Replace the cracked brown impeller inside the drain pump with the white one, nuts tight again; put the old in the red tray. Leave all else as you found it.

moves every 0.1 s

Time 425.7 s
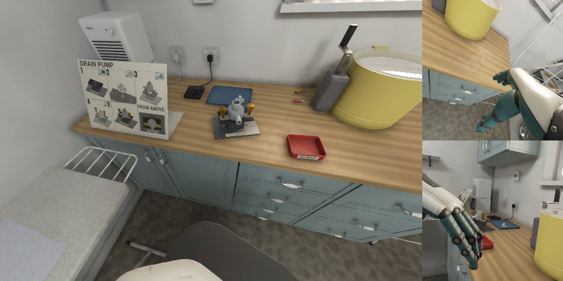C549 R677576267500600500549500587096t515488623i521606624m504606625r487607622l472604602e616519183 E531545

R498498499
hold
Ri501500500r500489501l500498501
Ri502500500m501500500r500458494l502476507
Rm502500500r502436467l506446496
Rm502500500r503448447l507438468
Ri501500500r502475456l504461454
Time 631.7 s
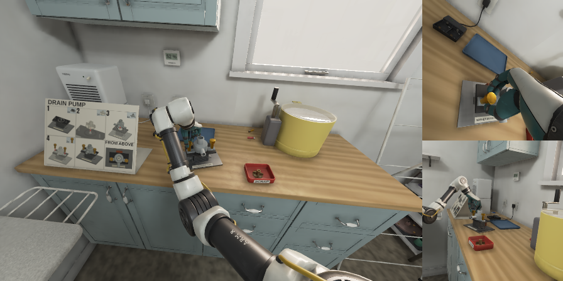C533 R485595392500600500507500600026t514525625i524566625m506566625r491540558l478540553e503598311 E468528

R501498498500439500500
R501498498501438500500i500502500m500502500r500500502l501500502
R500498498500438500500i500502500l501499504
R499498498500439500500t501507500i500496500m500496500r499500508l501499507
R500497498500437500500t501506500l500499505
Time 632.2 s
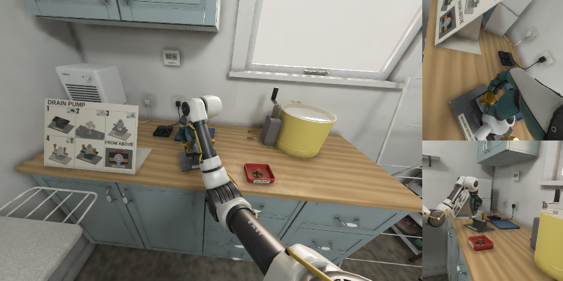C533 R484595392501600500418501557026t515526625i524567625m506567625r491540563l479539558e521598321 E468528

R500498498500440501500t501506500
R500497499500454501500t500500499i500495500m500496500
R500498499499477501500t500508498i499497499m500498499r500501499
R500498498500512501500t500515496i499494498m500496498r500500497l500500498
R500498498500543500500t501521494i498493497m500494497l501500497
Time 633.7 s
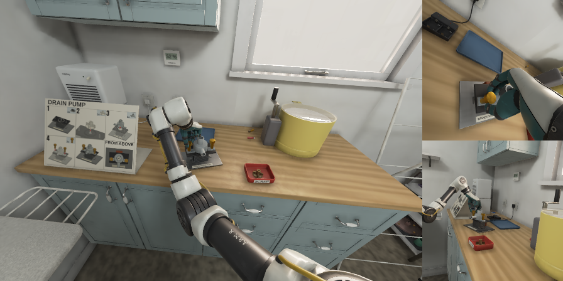C533 R485595392500600500521500598025t513526624i524566625m507566624r490540560l478540554e502597311 E468528

R500498499500445500500i500503500
R501498498500438500500
R500497499500438500500t501499500m500501500r500500502l501500502
R500498498500439500500i500501500m500501500r500500503l500500502
R499497498500439500500t501506500i500496500m500497501r500500505l500499505
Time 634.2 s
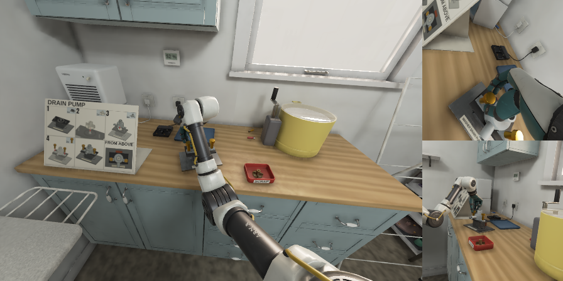C533 R485595392501600500428501570029t514524624i524568625m506568625r490540563l479540556e518600319 E468528

R500498498500437501500t501505500
R500497498500441501500t501505500m500496500
R500497499500457502500t500501500i500498500m500498500
R499497499500484501500t500507498i499497499m500498499l501500499
R500498498500520500500t500514496i499494498m500495498r500500497l501501497
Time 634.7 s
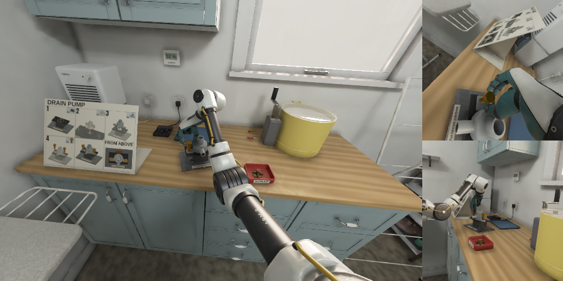C533 R485595392500600500401500512022t516527624i524565625m506564625r490540566l479539559e526588327 E468528

R500498498500547500500t501519494i498491497m500493497
R499498498500561501500r500500497l501500497
R499498498500563501500t503518495m499493497r500500497l500500498
R499498499500562500500i499491498r500500497l500500498
R499498499500562500500r500500497l500500498
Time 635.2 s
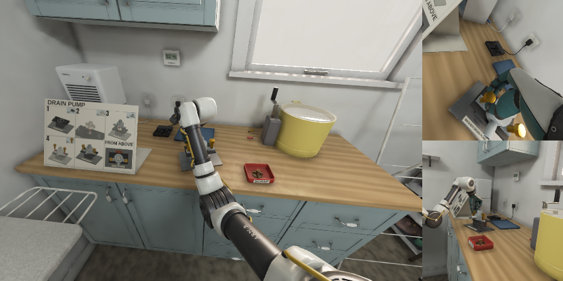C533 R485595392499600499455500589019t513529624i524564625m506563624r491540561l479539555e516601318 E468528

R499498499500564499500t504518495r500500497l500501498
R499498499500563499500t504515496i499493498m500495498
R499497499501550499500t502506499i499498499m500498499r500501500l501500500
R499497499501530499500t500499500i500501500m500501500r500500502l500499501
R499498499501494499500t500497500i500503500m500503500
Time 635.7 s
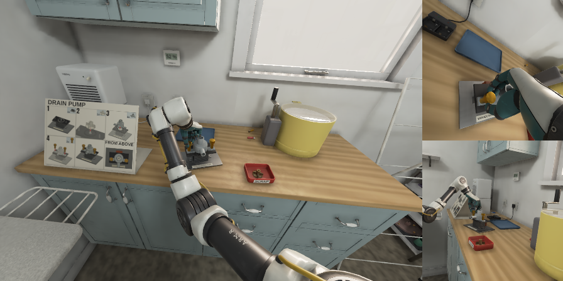C533 R485595392500600500530500595022t512527624i524565625m506564624r491540560l479539554e502597311 E468528

R499498499500461499500t501496500i500504500m500504500l500500501
R500498499500442500500i500504500
R501498499500439500500
R501498498501439500500t501500500m500501500r500500502l500500502
R500498498500439500500i500501500m500502501
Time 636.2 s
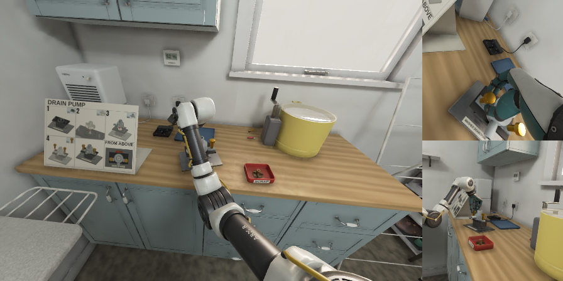C533 R485596392501600500441500580029t514524624i524569625m506568624r491540562l479540556e515601317 E468528

R499497498500438500500t502506500i500496500m501497501r499501505l500499504
R499497498499437501500
R500497498499445501500t501505500i500496500m501495500
R500497499500461501500t500499500i500496500m500496500r500500501
R500498499500491501500t499504499i500499500m500498499
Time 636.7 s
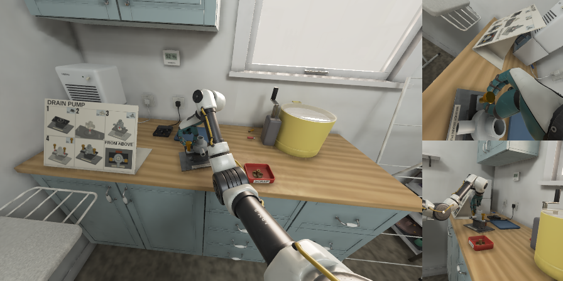C533 R484595392501600501400501508023t516526625i524565626m507564626r490540566l479539559e525588327 E468528

R500498498500526501500t500512497i499495499m499496498r500500498l500501498
R500498497500552500500t501520494i499493497m499494497r500500497l501500497
R499498497500562500500t502519494i498492497l501501497
R499498498500564500500t504519494i498491497m500492497r500500497l501501497
R498498499501562500500r500500497
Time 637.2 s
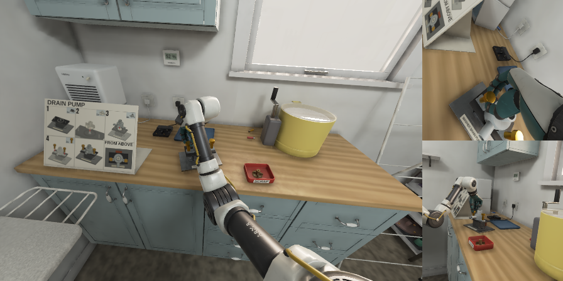C533 R485595392500600500442500581019t514529624i523565625m506563625r490540562l479540555e519600319 E468528

R498498499501562500500l500500498
R498498499500563500500r500500497l500500498
R499498499500561500500t503513497i499494499m500495499r500500498
R498497499501547499500t501504499i500498499m500499499r500500501l500500501
Rt500499500i500501500m500501500
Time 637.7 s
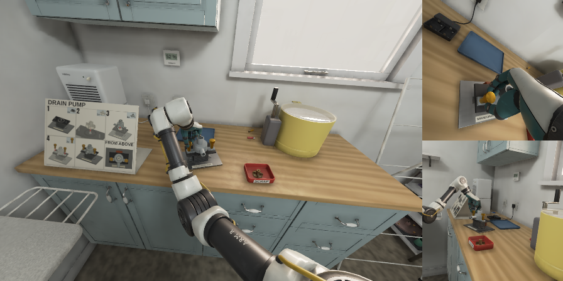C533 R485595392499600500529500596021t512528624i523564625m506563625r490540560l479540554e502598311 E468528

R499498499500486499500t501497500i500504500m500503500
R499498499500456500500t502497500i500504500m500504500
R500498499500441500500
R500498499500438500500i500501500
R500498498500439499500
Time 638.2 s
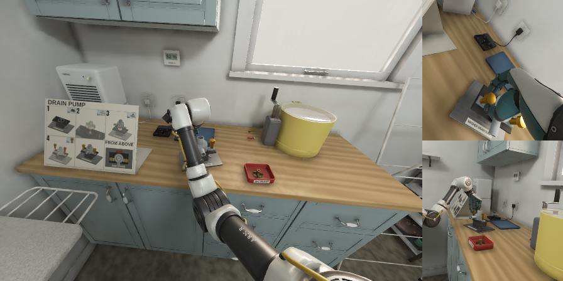C533 R485596392500600500455500589028t514524624i523568625m506567625r490540561l478540555e512601315 E468528

R500498498500439500500t501503500m500499500r500500505l501499504
R500497498500438500500t501505500i500497500m500496500l500499505
R500497498500436501500
R500497499500447501500t500499500i500496500m500496500
R500497499499464502500i500496500m500501500
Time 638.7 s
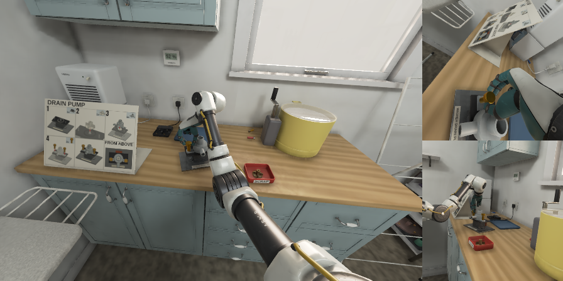C533 R484595392501600501401501514023t515526624i523565625m506564625r490540566l478539560e525591326 E468528

R500498498499482501500t500501500i500501500m500501500
R500498498500493501500t500509498i500498499m500498499r500500499l501500499
R500498498t501515496i499495498m500494498r500500497l501500497
R500498498500500500500t501511498i500496499m500495499
Rt501511498i499496499r500500497
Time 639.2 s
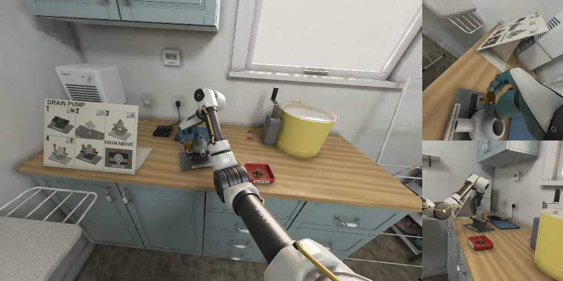C533 R485595392500600500400500503021t515528624i524565625m506564625r490540564l479539557e526587328 E468528

R499497498500506500500t501512497i499495499m500495498r500500497l501501497
R499498498500522500500i499494499m500494498
R499498498500538500500t501513497r500500497
R499498498500546500500r500500497l500500498
R499498499500549500500t503515496i499493498m500493497l500500498
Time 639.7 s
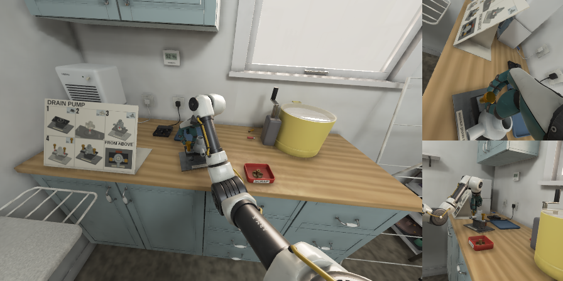C533 R485595392500600500414500550020t513528624i524564625m506564625r490540559l479540554e525595324 E468528

R499498499500549500500t504517495i499493498m500492497r500501497l500500498
R499498499501544500500t505519495i499492498m499491497l500501498
R499498498501527499500
Rt507519495r499501499
Rt508519494l500501499
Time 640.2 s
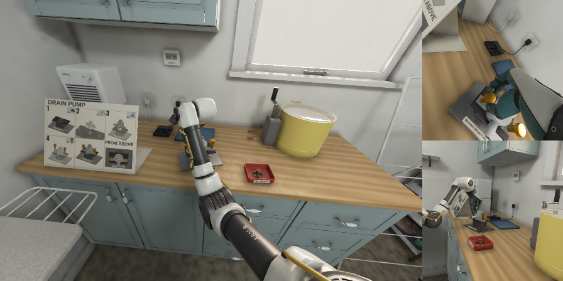C533 R485595392500600500447500585019t511529624i524563625m505563625r490541557l479541551e516601317 E468528

hold
R499498499500501500500t509518494r500501499
R499498499500517500500
R499498499500538500500
R498498499500542500500
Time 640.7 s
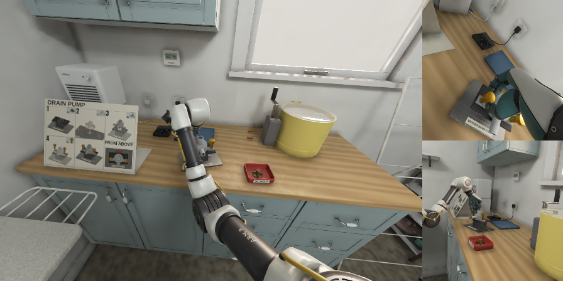C533 R485595392500600500475500597018t512529624i524563625m505562625r490542556l478542551e511601315 E468528

R498498498500526500500
Rt511518495m500493497r500501500
hold
hold
R498497499t510513497i498494498m500496498
Rt503504499i499498499m500499499
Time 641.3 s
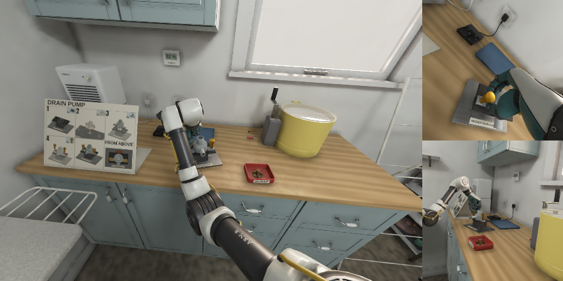C533 R485595392500600500489500599018t511529624i524564625m505561625r490543556l478542551e507600313 E468528

R498496499t500499500i500501500m500501500
R498494498t500497500i501503500m500503500
R498485498t500496500i501505500m500505500
R498474498t503493500i500508500m500511500r500498503l500499504
R498460498t504494500m501510500r500499503l500499503
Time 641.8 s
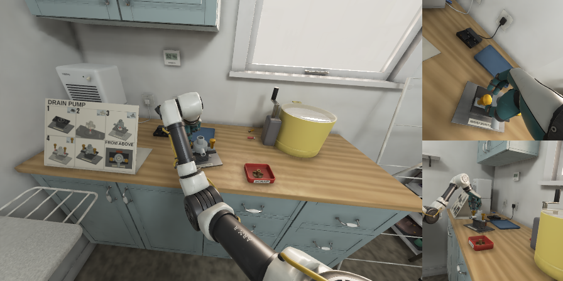C533 R484589392500600500489500599033t512522624i525570625m505570625r490542558l478541552e506597314 E468528

R495451496i499505500r500498506l501498506
R487448492t502488500i499513500m501512500r500500504l500500503
R478452487r500499503l500500503
R466466482r500500502l500500502
R459481479r500500502
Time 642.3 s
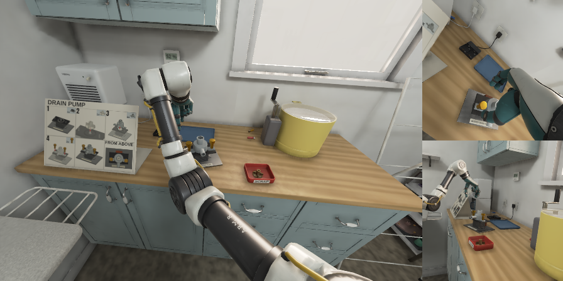C533 R474568387500600500489500599059t514510624i524584625m507584625r490541563l478540558e497581316 E468528

R462493480r500500502
R471497485r500500502l500500501
R484498491
hold
Rl501499501
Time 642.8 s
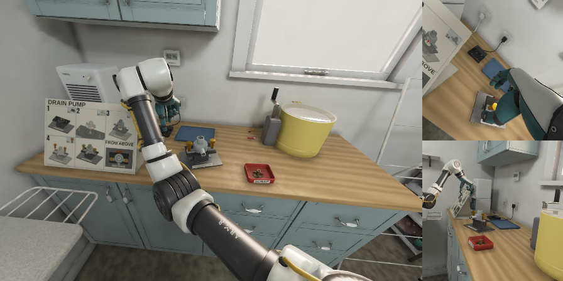C533 R465568382500600500489500599060t514509624i524584625m507584625r490541565l478540559e490578310 E468528

hold
Rr500499501
hold
hold
R500499498
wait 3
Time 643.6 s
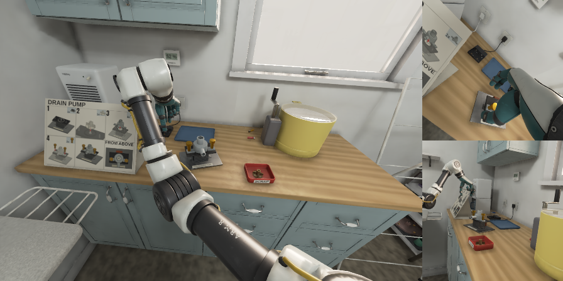C533 R465568382500600500489500599060t514509624i524584625m507584625r490540566l479539560e490578310 E468528

R499499499
hold
hold
R500498498
hold
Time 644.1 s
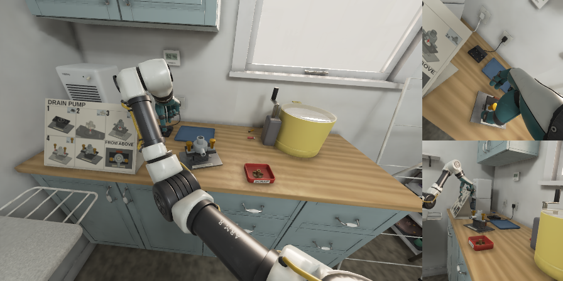C533 R465568382500600500489500599060t514509624i524584625m507584625r490540566l479539560e490578310 E468528

done
